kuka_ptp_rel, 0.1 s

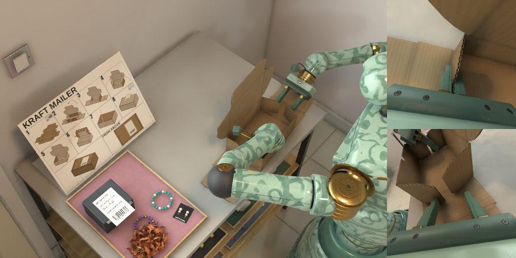R joints 44 62 -54 111 -80 50 -70, 451 -160 22, 13 85 -52, 96 -23 -14, 56. L joints 104 32 -116 125 -160 89 -100, 477 114 21, 49 0 -87, 0 -100 0, 3. Torso joints 238. Base. Camera 52 969 1463, 34 -48 -81, -81 -59 0

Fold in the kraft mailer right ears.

R: PTP_REL {A1 -0.43, A2 -0.03, A3 0.67, A4 0.15, A5 0.62, A6 -0.46, A7 -2.60}
R: GRIP(58.3)
L: PTP_REL {A1 -0.02, A2 -0.02, A3 0.00, A4 -0.05, A5 0.02, A6 -0.03, A7 -0.01}
L: GRIP(0.0)
